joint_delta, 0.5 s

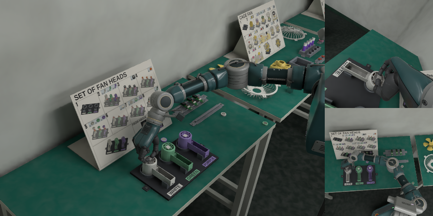R joints 81 0 -95 51 113 -50 -28, 601 203 69, -17 7 -98, 33 94 1, 4, tips 18 33 107, 19 59 108, 7 44 65, -10 41 58, -22 41 52. Torso joints 663. Base. Camera 242 1186 1035, 26 -78 -57, -93 -36 7

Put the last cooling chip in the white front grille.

R496502500502498502499497t501503498i500497499m500500500r500499501l501499501
